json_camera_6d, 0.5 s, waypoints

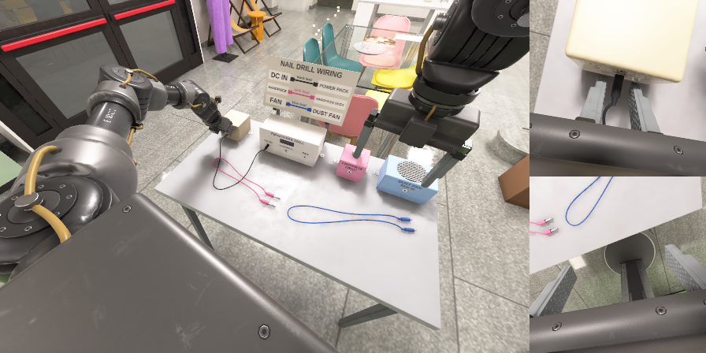R 230 -22 374, 0 64 77, 81 44 -37, 110. L -176 -205 951, 21 21 95, 90 34 -28, 28. Camera 1475, 0 -64 -77
{"right": {"position": [0.230, -0.022, 0.374], "rotation": [0.581, -0.623, 0.524, 0.814, 0.445, -0.374], "gripper": 0.110}, "left": {"position": [-0.176, -0.205, 0.951], "rotation": [0.380, -0.917, 0.121, 0.900, 0.336, -0.278], "gripper": 0.028}}

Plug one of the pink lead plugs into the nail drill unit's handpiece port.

{"right": {"position": [0.230, -0.022, 0.374], "rotation": [0.581, -0.624, 0.523, 0.814, 0.445, -0.374], "gripper": 0.110}, "left": {"position": [-0.157, -0.179, 0.862], "rotation": [0.576, -0.816, 0.041, 0.749, 0.508, -0.426], "gripper": 0.032}}
